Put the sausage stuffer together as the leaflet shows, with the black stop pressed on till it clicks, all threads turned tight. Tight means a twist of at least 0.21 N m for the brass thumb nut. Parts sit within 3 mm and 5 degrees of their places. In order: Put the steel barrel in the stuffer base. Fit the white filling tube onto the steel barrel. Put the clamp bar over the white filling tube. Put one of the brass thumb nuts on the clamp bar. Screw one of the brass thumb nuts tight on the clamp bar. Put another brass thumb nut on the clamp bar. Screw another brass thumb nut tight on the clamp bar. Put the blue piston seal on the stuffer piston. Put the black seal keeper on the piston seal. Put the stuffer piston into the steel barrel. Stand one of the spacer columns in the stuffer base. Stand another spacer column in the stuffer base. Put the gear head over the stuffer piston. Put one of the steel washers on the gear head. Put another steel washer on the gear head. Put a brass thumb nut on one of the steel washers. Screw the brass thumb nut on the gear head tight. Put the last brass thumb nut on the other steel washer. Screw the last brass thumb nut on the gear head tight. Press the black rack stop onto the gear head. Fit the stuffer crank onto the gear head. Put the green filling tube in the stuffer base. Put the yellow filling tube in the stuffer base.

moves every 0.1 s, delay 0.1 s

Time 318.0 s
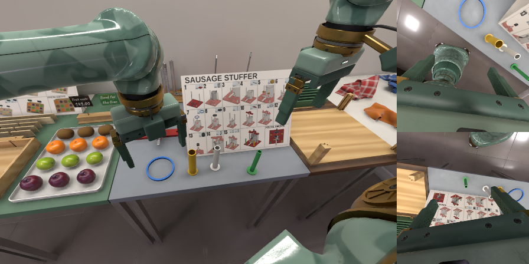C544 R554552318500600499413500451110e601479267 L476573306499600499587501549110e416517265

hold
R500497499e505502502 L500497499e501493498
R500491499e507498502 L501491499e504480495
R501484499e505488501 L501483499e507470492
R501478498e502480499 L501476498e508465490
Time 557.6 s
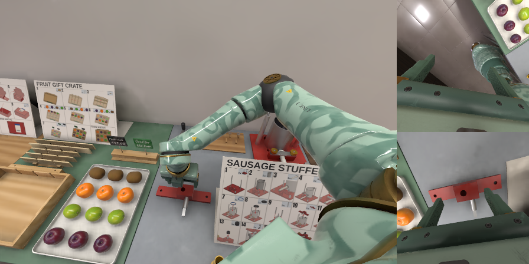C544 R485633322501599515599502485085e546550336 L371573230500600500587500549110e377542161

Re487476501
Re482469500
Re479468498
Re480469497
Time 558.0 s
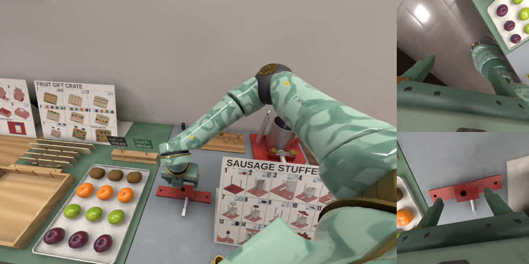C544 R485634322501599515599502484085e540539336 L371574230500600500587500549110e377543161

Re480472495
hold
hold
hold
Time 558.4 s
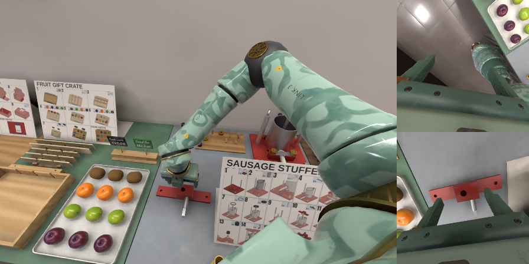C544 R485633322501599515599502484085e535532335 L371574230500600500587500549110e377543161

hold
hold
R501504498
R503511497500499500500
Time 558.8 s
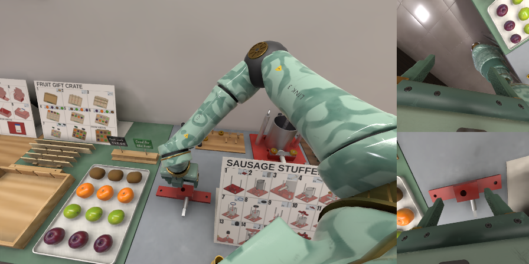C544 R485634322501599514599502484085e534533335 L371574230500600500587500549110e377543161

R504519496e503520502
R504525496499500499500e505530502
R503526497e505531501
R501523498500500500500e502525499
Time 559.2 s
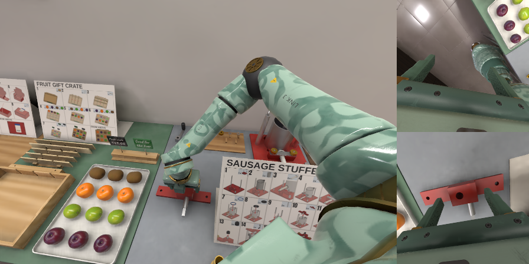C544 R486643320502599513599500485085e535543335 L371573230500600500587500549110e377543161

R501518499e500517499
R500514499e499510499
hold
R500502500
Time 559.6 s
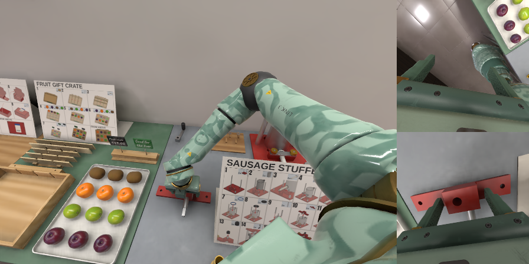C544 R486649320502599514599500485085e535548335 L371573230500600500587500549110e377542161

hold
R500500499500500500460
R500499499500500500460
R501499500500500500460
R501499500500500500490
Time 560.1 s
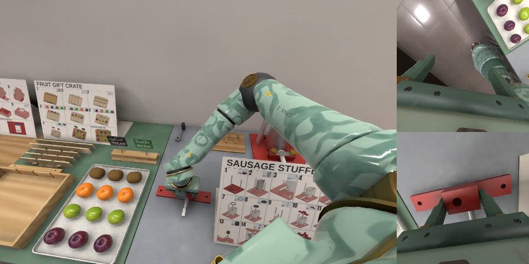C544 R486650320502599514599500485060e535549334 L371574230500600500587500549110e377542161

R501499500500500500490
R500499500500500500490
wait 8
R500492500
R500485501
R503473507
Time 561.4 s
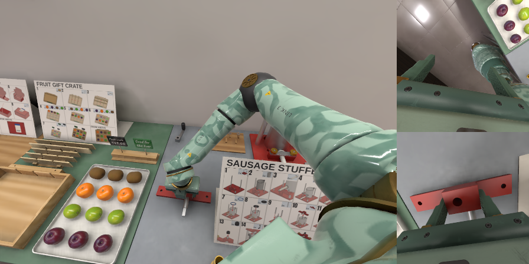C544 R486648320502599514599500485060e536547335 L371574230500600500587500549110e377542161

R508463514
R516457524e535473505
R525457532500499500500e546474503
R533459533e553480499
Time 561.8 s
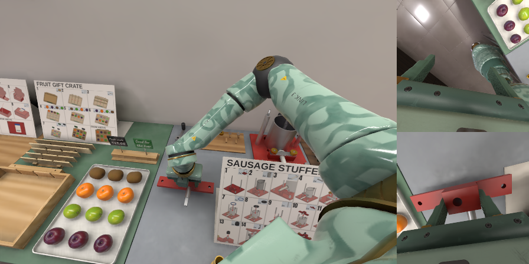C544 R491634327501599513599500485060e549536337 L371574230501600500587500549110e377542161

R537459531e556482495
R541460528e555483491
R543462525e556490485
R544463524500500499500e555493482
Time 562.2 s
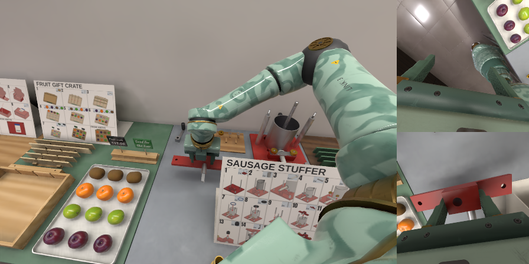C544 R507617340501599513599501487060e573529333 L371573229500600500587500549110e377542161

R546463524e554496478
R548465521e550499475
R548466521501500500500e546502473
R549467521e541506472
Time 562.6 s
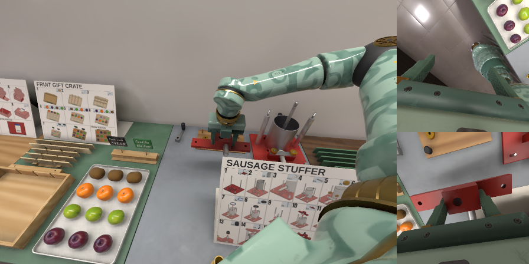C544 R526603349501599513599501487060e594530323 L371574230501600500587500549110e377543161

R550467521
R551468521500500499500
R551470521
R551471520500500500500
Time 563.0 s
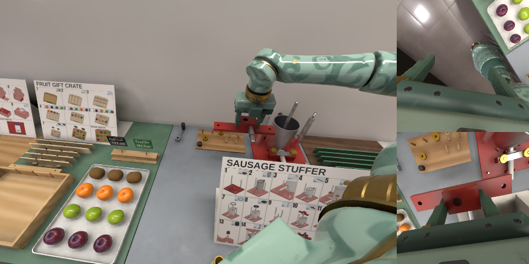C544 R547591358501599513599501488060e608533311 L371573230500600500587500549110e377542161

R552472521
R553474521
R553476521500500499500
R554479520
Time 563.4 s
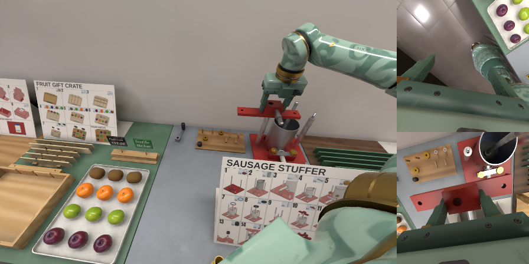C544 R568581367500599513599502489060e614537304 L371573230500600500587500549110e377542161

R554482519
R551487516501500500500
R545492513
R533496509
